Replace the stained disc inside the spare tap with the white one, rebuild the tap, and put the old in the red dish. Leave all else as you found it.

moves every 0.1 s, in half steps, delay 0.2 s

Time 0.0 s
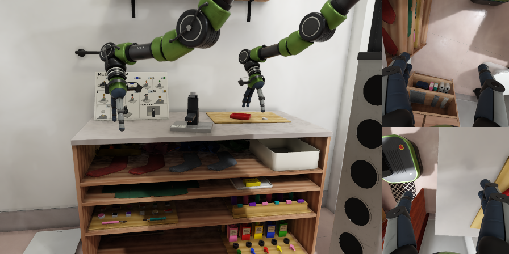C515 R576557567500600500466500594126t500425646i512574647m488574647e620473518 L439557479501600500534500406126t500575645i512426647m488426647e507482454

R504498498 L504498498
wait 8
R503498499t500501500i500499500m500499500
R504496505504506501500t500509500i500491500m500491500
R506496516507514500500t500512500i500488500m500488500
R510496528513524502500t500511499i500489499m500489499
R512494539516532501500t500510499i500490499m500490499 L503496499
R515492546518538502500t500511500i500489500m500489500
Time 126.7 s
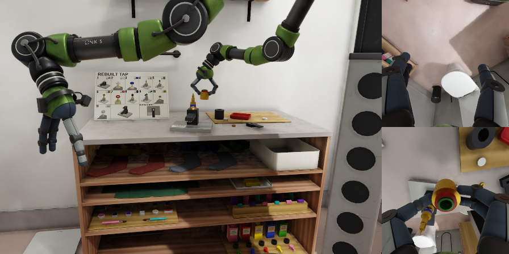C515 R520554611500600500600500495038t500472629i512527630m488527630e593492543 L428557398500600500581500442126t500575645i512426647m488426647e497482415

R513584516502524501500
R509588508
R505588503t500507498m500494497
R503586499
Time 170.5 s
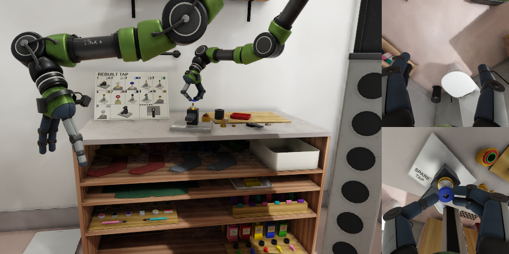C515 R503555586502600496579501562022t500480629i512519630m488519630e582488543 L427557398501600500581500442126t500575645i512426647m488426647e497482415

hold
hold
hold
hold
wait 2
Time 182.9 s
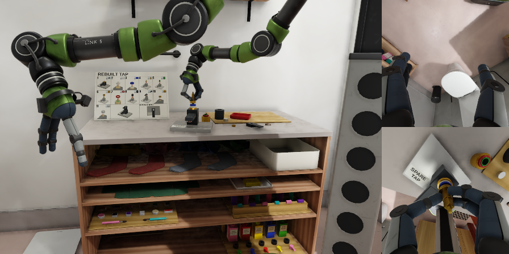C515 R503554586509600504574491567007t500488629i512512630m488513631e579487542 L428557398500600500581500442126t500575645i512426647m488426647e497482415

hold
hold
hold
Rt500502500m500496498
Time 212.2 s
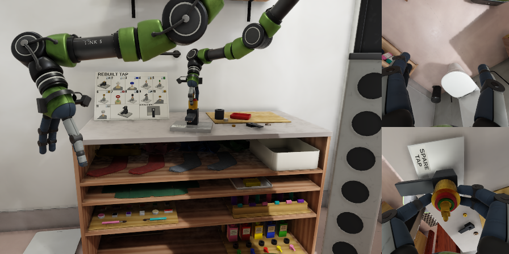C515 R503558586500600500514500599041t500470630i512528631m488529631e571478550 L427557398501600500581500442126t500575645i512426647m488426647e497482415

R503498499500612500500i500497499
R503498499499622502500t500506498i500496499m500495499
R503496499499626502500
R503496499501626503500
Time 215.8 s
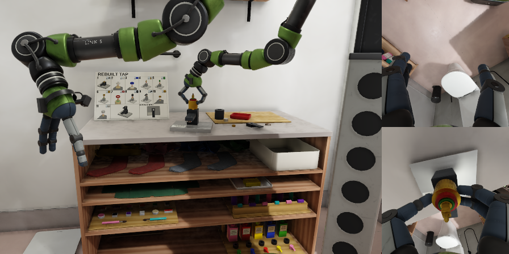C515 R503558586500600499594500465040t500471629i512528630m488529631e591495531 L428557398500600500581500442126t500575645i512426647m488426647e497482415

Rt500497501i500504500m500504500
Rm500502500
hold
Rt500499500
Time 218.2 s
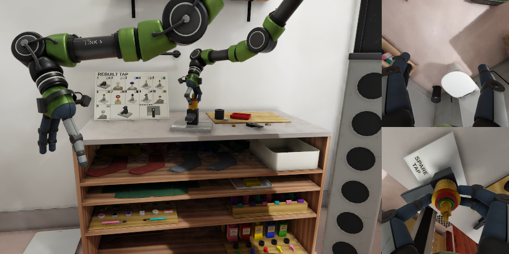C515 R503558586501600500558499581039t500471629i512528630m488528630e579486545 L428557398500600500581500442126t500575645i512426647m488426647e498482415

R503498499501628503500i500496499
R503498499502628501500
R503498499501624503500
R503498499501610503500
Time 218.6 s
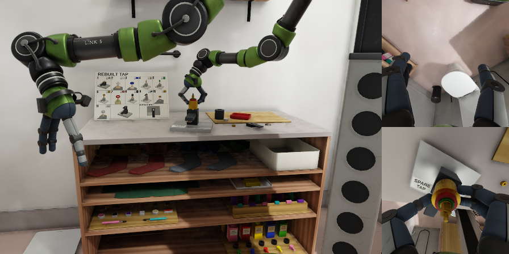C515 R503558586501600500598499521039t500472629i512527630m488528630e588493536 L428557398500600500581500442126t500575645i512426647m488426647e497482415

R503498499502588504500t500504498i500497499m500497499
R503496499502534501500t500501500i500499500m500499500
R501498498502480501500t500499500i500501500m500501500
R501498498500428500500t500498500i500502500m500502500
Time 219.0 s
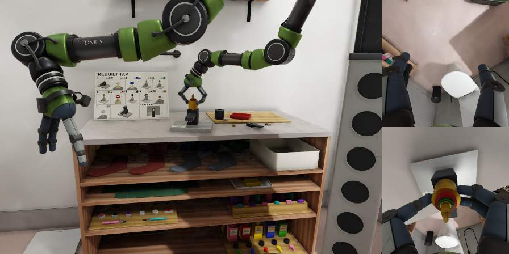C515 R504558586500600500596500471040t500471629i512527630m488528630e591496531 L428557398500600500581500442126t500575645i512426647m488426647e497482415

R503498499500398500500t500497500i500504500m500504501
R502498501502382501500
R502498501501376503500
R502498501499374502500
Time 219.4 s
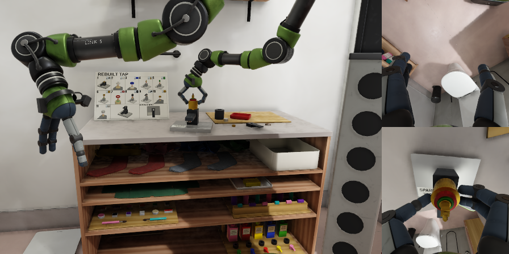C515 R504558586501600500598499518046t500468629i512531631m488531631e588493535 L428557398500600500581500442126t500575645i512426647m488426647e497482415

R502498501499374502500t500499501i500501501
R500496500499374502500
R503496499497376501500t500504500i500496500m500496500
R503496499497390501500
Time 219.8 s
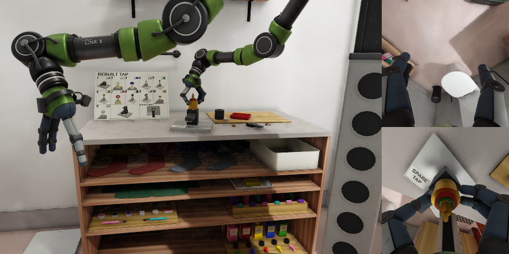C515 R504559586500600501562499579048t500467630i512532631m488532631e580486544 L428557398500600500581500442126t500575645i512426647m488426647e497482415

R503496499497412501500m500495499
R503496499498466499500t500501499i500499499m500499499
R503496499500520500500t500503498i500498499m500498499
R503498499500572500500t500506498i500497499m500497499
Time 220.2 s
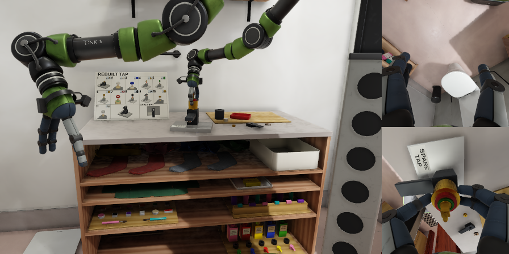C515 R503558586500600500514500599041t500470630i512528631m488528631e571478551 L427557398501600500581500442126t500575645i512426647m488426647e497482415

R503498499500604500500t500506498i500497499m500496499
R503498499500620500500t500506498i500496499m500495499
R503498499499624502500
R503498499501626503500
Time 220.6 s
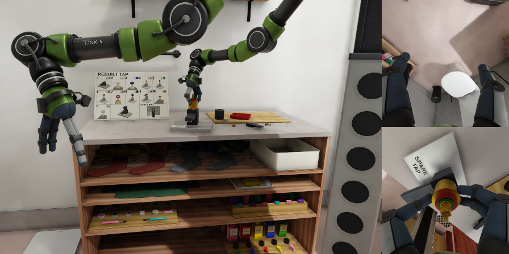C515 R503558586501600500559499581039t500471629i512527630m488528631e579486545 L428557398500600500581500442126t500575645i512426647m488426647e498482415

R503498499501626503500m500495498
R503498499502626501500
R503498499502622501500
R503498499501610503500
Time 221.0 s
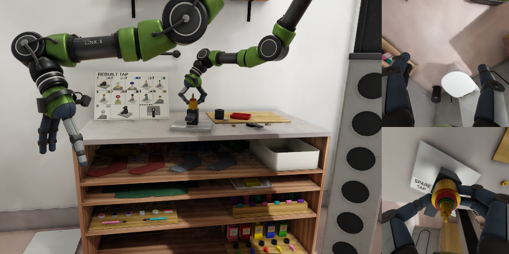C515 R503558586501600500598499521039t500471629i512527630m488528631e588493536 L428557398500600500581500442126t500575645i512426647m488426647e497482415

R503498499501588503500t500504499i500497499m500497499
R501498498501536503500t500501500i500499500m500499500
R501498498502484501500t500499500i500501500m500501500
R501498498503436499500t500498500i500502500m500502500
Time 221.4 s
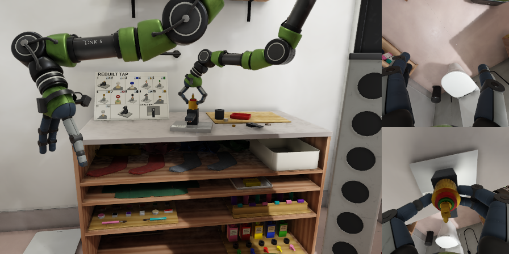C515 R504558586500600499595500470039t500471629i512527630m488528631e591495531 L428557398500600500581500442126t500575645i512426647m488426647e497482415

R503498499503408499500t500497500i500503500m500503500
R502500501500392500500t500497501i500503500m500503500
R502498501499386502500
R502498501499384502500t500499500
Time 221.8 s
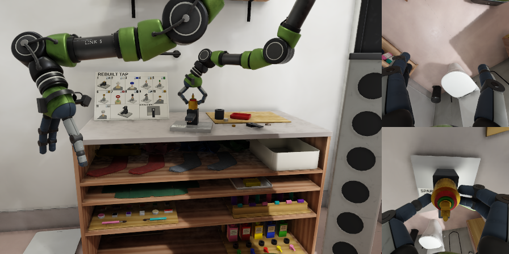C515 R504558586501600501599499513045t500468630i512530631m488531631e589494535 L428557398500600500581500442126t500575645i512426647m488426647e497482415

R503498499499388502500t500504500i500496500m500495500
R503498499499400502500i500495500
R503496499497420501500t500505500
R503496499497468501500t500502498i500499499m500499499
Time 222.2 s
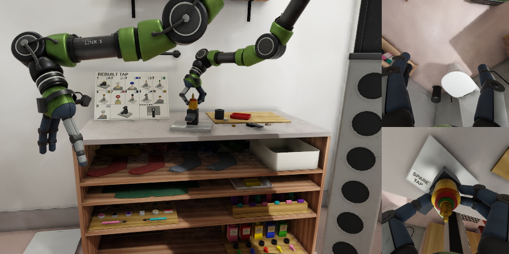C515 R504559586500600501572500570042t500470630i512529631m488529631e582488543 L428557398500600500581500442126t500575645i512426647m488426647e497482415

R502496501500518500500t500503498i500498499m500498499
R502498501500566500500t500505497i500497498m500497498
R502498501500594500500i500497499
R503498499500608500500t500506498i500496499m500495498
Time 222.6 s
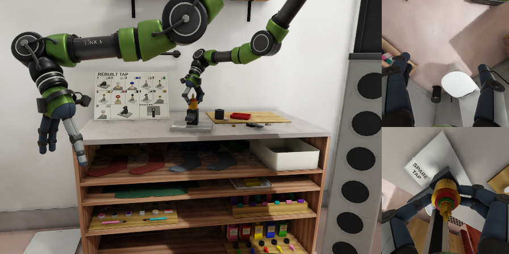C515 R503558586500600500570500572040t500471629i512528630m488528631e581488543 L427557398501600500581500442126t500575645i512426647m488426647e497482415

R503498499502614501500
R502498501502614501500
R503498499501612503500
R502496501501600503500
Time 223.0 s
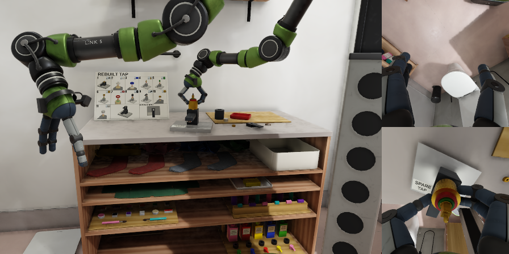C515 R503559586501600500599499516039t500472629i512528630m488528630e588493535 L428557398500600500581500442126t500575645i512426647m488426647e497482415

R503496499501584503500t500504499i500497499m500497499
R502496501502552501500t500501500i500499500m500499500
Rt500499500i500501500m500501500
Rt500498500i500502500m500502500
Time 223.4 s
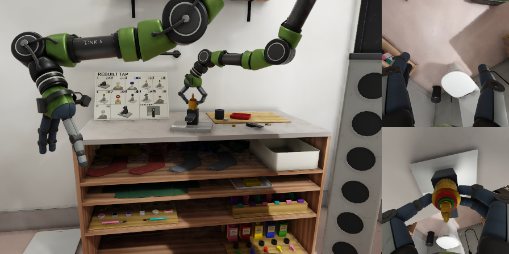C515 R504558586500600500594500465040t500471629i512528630m488529631e591496531 L428557398500600500581500442126t500575645i512426647m488426647e497482415

R503500499t500497500i500503500m500503500
Ri500503500
hold
hold
Rt500499501i500501501m500501501
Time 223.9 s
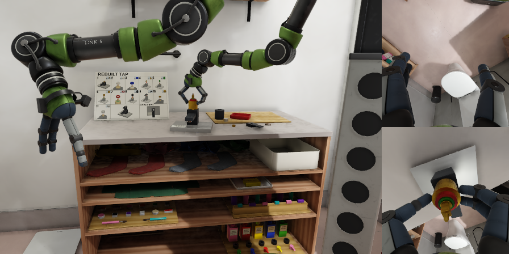C515 R503558586500600500593500464047t500468629i512532631m488532631e591496530 L427557398500600500581500442126t500575645i512426647m488426647e497482415

R503498499500486500500
R503498499500462500500
R503498499500432500500
R503500499500404500500
R501500498499386502500
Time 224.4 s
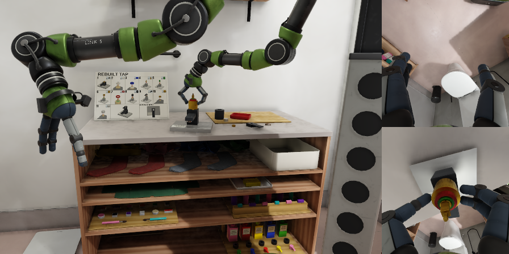C515 R504558586501600500598499480049t500467630i512533631m488533631e591495532 L428557398500600500581500442126t500575645i512426647m488426647e497482415

R500498500499376502500
R500496500498382503500t500505499i500495499m500495499
R502496501499396502500
R503496499499426502500
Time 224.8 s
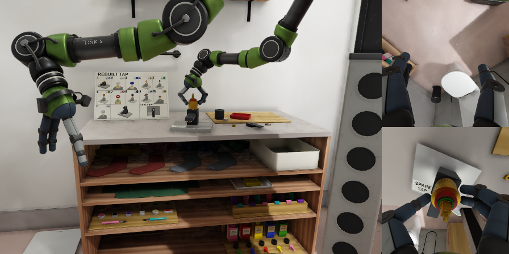C515 R504559586501600501589499545047t500468630i512532631m488532631e585491539 L428557398500600500581500442126t500575645i512426647m488426647e497482415

Rt500502499
R503498499499502502500t500507497i500494498m500495498
R502498501500542500500t500513494i500490496m500491496
R502498501500570500500t500514494i500489496m500490496
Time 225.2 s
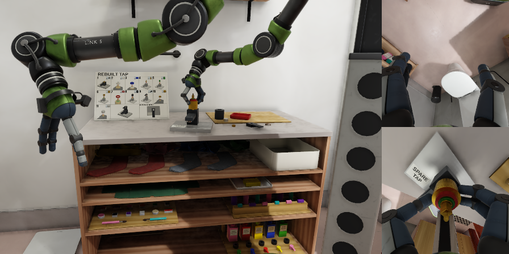C515 R503558586500600500571500570040t500472629i512529631m488528631e582488542 L427557398500600500581500442126t500575645i512426647m488426647e497482415

R502498501500586500500t500514494i500489496m500489497
R503496499499574502500
R503496499499548502500t500513494
Rm500489496
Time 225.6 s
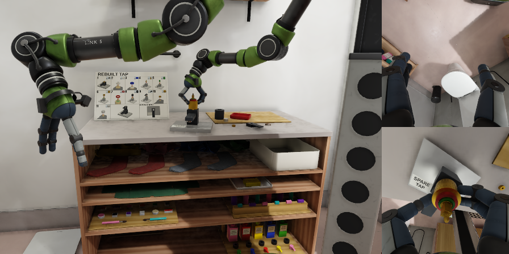C515 R503558586500600500593500536038t500473628i512528630m488528630e587492538 L428557398500600500581500442126t500575645i512426647m488426647e497482415

Rt500512495
hold
Ri500490496m500489496
R504498498500508500500
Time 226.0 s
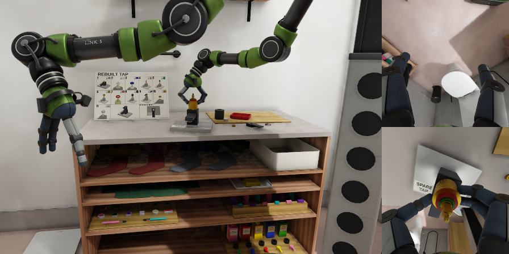C515 R503558586500600500596500528038t500473628i512528630m488528631e587493537 L427557398500600500581500442126t500575645i512426647m488426647e497482415

R504498498500522500500
R504498498500538500500
R505498496500550500500
R504498493500554500500
R504498491499540502500t500511496i500493497m500489496
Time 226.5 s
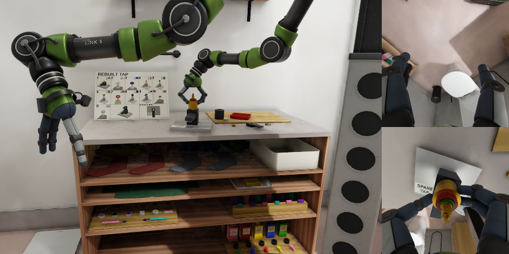C515 R503558587500600500599500516038t500473628i512526630m488529631e589494535 L427557398500600500581500442126t500575645i512426647m488426647e497482415

hold
Rm500490497
Rm500491497
R502498497500504500500
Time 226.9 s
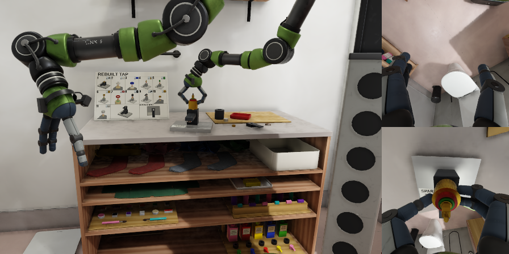C515 R503558586500600500600500496038t500472629i512527630m488528630e590495533 L428557398500600500581500442126t500575645i512426647m488426647e497482415

hold
hold
hold
R502500497500514500500
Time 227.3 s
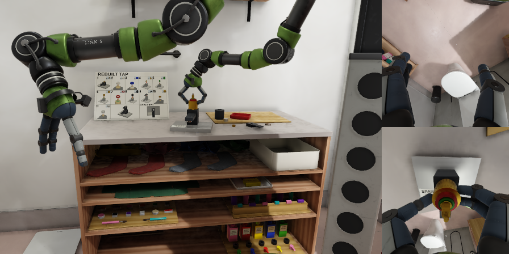C515 R503558586500600500600500495038t500472629i512527630m488528630e590495533 L428557398500600500581500442126t500575645i512426647m488426647e497482415

R502500497500524500500
R502498497500532500500
R502498497500534500500
R503498499500526500500
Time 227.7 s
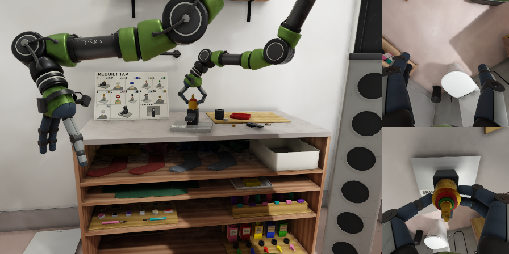C515 R503558586500600500599500484038t500472629i512528630m488528630e590495532 L428557398500600500581500442126t500575645i512426647m488426647e497482415

hold
hold
hold
hold
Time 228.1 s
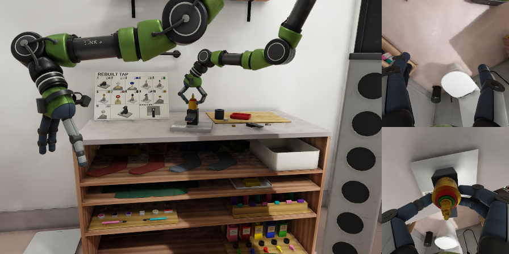C515 R503558586500600500597500476038t500473629i512528630m488527630e591495531 L428557398500600500581500442126t500575645i512426647m488426647e497482415

hold
R503500502499480502500t500505498i500495499m500496499
R503500502499454502500t500501500i500499500m500499500
R503500502500426500500t500498500i500501500m500502500
R503500502500404500500t500497500i500502500m500503500
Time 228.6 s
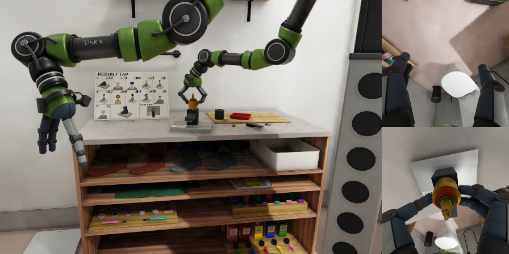C515 R503558585500600500598500481038t500472629i512529631m488527630e590495532 L428557398500600500581500442126t500575645i512426647m488426647e497482415

R503498502499392502500t500497500i500504501m500504500
R503498499499388502500t500500501i500496500m500499500
R503496499499400502500t500506498i500495498m500495499
R501496498499416502500t500512496i500491497m500491498
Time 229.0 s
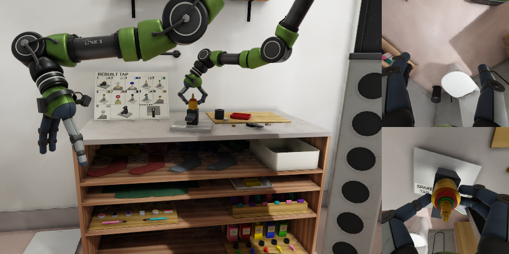C515 R504559586501600500594499534045t500469629i512532631m488530630e586492538 L428557398500600500581500442126t500575645i512426647m488426647e497482416

Rt500515493i500490496m500489496
R502496501499482502500
R502496501499524502500t500513494i500488496m500489496
R501496503500556500500
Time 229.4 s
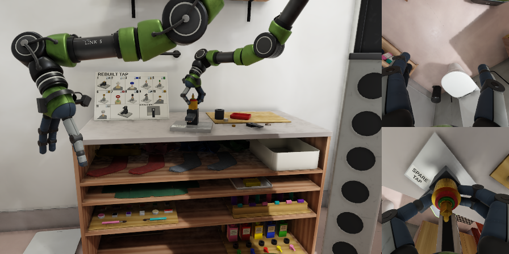C515 R504559585500600500571500570038t500473628i512528630m488527630e582488543 L428557398500600500581500442126t500575645i512426647m488426647e497482415

R502496501500578500500
R502496501499584502500i500489496
R502498501499562502500
R503498499499536502500t500512495
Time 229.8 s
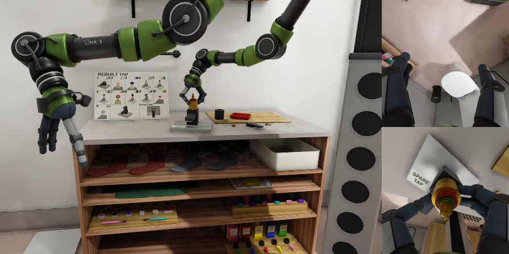C515 R503558586501600500589499546038t500473628i512528630m488528630e586492538 L428557398500600500581500442126t500575645i512426647m488426647e497482415

Ri500490496
Rt500511495
hold
Ri500491497
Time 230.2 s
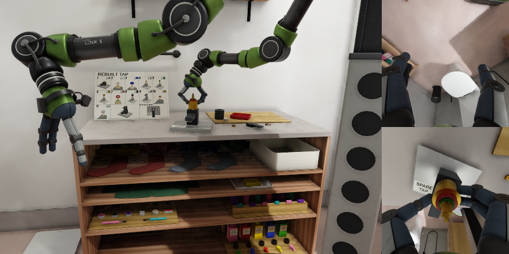C515 R503558586500600500596500527038t500473628i512527630m488528630e587493537 L427557398500600500581500442126t500575645i512426647m488426647e497482415

R503498495500508500500
R503498495500520500500
R503498495500528500500
R503500495499534502500
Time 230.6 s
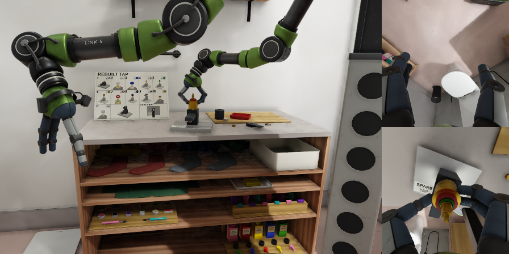C515 R503558587500600500597500524038t500473628i512527631m488528630e588493536 L428557398500600500581500442126t500575645i512426647m488426647e497482415

R504500493499530502500
hold
R504498491500512500500
Rt500510496i500494497
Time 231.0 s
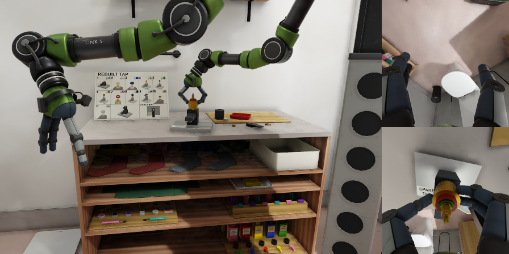C515 R503558587499600500600501509037t500473628i512526630m488529630e589494535 L428557398500600500581500442126t500575645i512426647m488426647e497482415

hold
hold
R502498489498504499500t500508498i500496498m500491497
R502496489t500503499i500498499m500497499
R502486489t500499500i500501500m500501500
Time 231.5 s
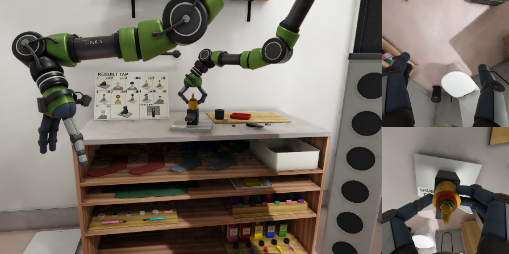C515 R503558587499600501600501508038t500472628i512526630m488529630e589494534 L428557398500600500581500442126t500575645i512426647m488426647e498482415

R504472491t500498500i500502500m500502500
R503444495t500497500i500502500m500503501
R504420501t500496502i500503499m500504503
R515406514500502500500t500496502i500505502m500502502
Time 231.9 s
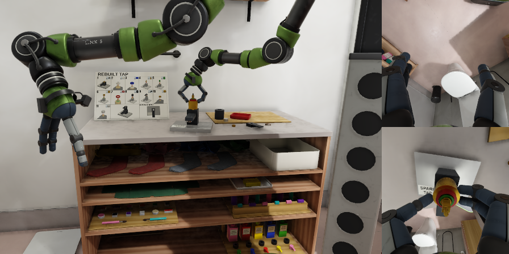C515 R503552586500600500600500506043t500470629i512529631m488532631e590494534 L428557397500600500581500442126t500575645i512426647m488426647e497482415

R528410530500504500500t500496503i500505503m500502502
R549444556500508500500t500495505i500505506m500503504
R567486580500512500500
R578522592498514499500
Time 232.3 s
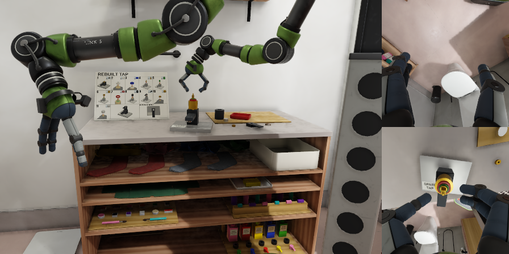C515 R507540590499600500600501504053t500465633i512535634m488535634e591494535 L427557398500600500581500442126t500575645i512426647m488426647e497482415

R582540597498516499500
R581548599500516500500
R581550599500514500500
R581550599503514499500
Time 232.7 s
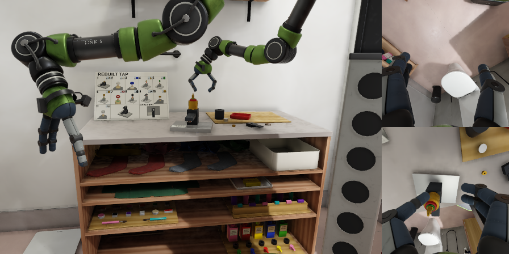C515 R519545606500600499600500496057t500462635i512536637m488537637e594494540 L428557398500600500581500442126t500575645i512426647m488426647e497482415

R580550596503514499500
R580552593503514499500
R578554589500514500500
R566556577500512500500
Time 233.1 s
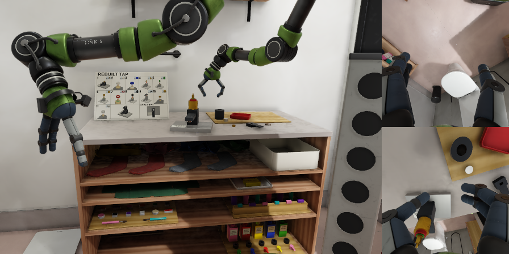C515 R532554622500600500599500488057t500462635i512536637m488537637e596492547 L428557398500600500581500442126t500575645i512426647m488426647e497482415

R553556561500510500500
R534550539
R520540520
R508524506
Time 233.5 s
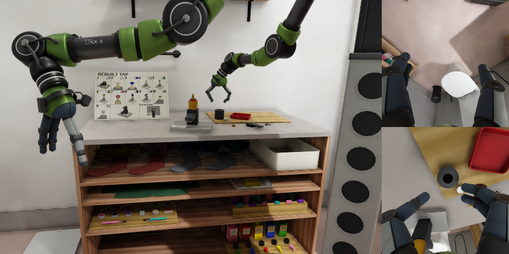C515 R542563633500600499598500482057t500462635i512536637m488537637e597488555 L428557398500600500581500442126t500575645i512426647m488426647e497482415

hold
hold
hold
hold
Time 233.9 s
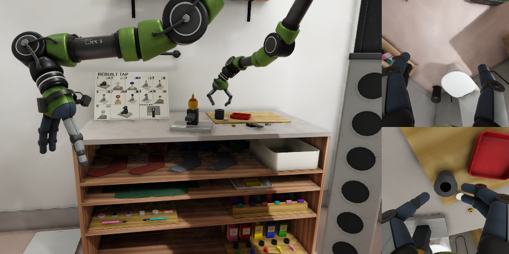C515 R542567634500600500598500481057t500462635i512536637m488537637e597487556 L428557398500600500581500442126t500575645i512426647m488426647e497482415

hold
hold
R500500500
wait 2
R501498498
hold
